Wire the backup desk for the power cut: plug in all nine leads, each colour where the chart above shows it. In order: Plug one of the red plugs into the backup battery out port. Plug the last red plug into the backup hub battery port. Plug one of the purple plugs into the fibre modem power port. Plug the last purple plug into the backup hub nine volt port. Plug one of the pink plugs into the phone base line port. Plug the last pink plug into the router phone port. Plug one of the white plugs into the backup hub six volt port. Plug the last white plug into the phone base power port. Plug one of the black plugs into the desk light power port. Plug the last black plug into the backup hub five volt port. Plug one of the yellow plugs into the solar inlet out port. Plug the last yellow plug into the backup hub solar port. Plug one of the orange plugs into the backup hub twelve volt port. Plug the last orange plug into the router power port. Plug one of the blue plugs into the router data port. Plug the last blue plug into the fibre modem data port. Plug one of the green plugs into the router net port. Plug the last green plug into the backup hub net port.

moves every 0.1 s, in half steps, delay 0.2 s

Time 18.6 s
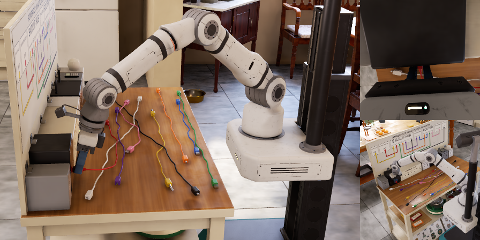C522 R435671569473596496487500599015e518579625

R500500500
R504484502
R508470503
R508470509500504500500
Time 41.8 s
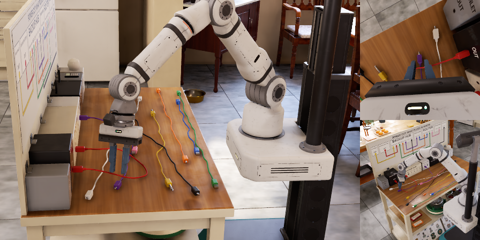C522 R463670566494597475402500521022e528566632

R508506536500498500500
R509516543
R508528539
R503534521
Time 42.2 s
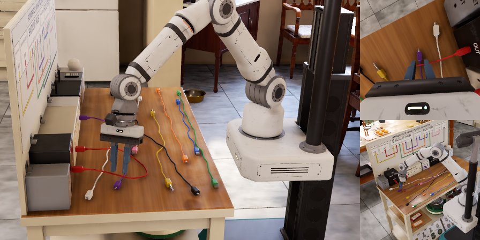C522 R464671570494597475402500520022e528565634

R500530503
R498520486
R496510474
R496502469
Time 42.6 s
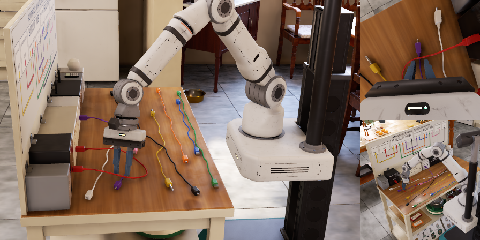C522 R464677575495597475402500520022e527565635

R495502467
R495502470
R494504476
R497508484
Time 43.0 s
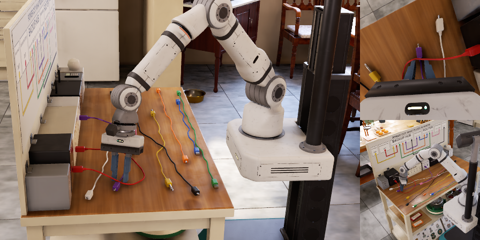C522 R463678569495597475402500520022e526568631

R499508493
hold
hold
hold
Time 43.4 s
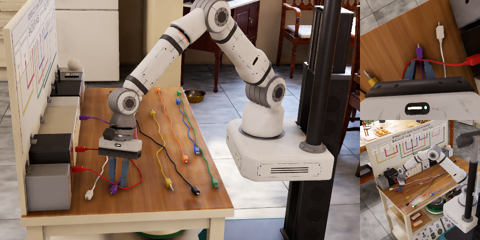C522 R462680565495597475402500520022e525571629

R501502499500498500490
R501502499500498500490
R500500500500500500490
R500500500500500500494
R500500500500500500495
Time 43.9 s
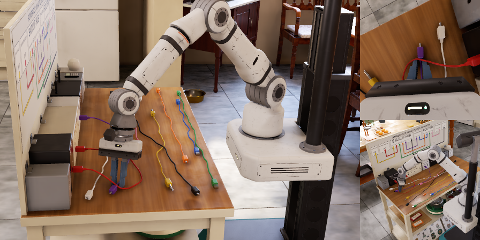C522 R463680565495597475402500519012e525571629

hold
hold
hold
R500500500500500500490
hold
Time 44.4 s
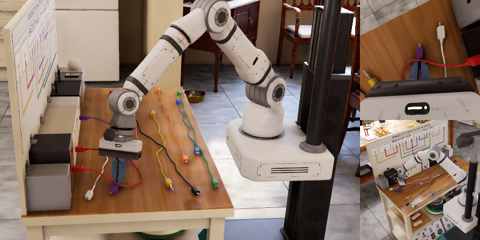C522 R463680565495597475402500519006e525571629

hold
hold
R500500500500500500517
hold
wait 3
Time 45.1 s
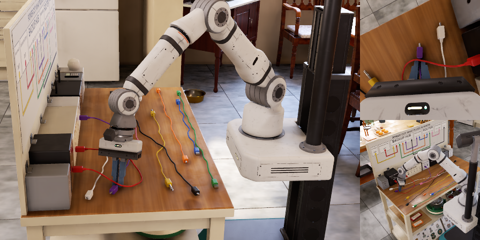C522 R463680565495597475402500519006e525571629

hold
R501492501
R500476503
R501466504
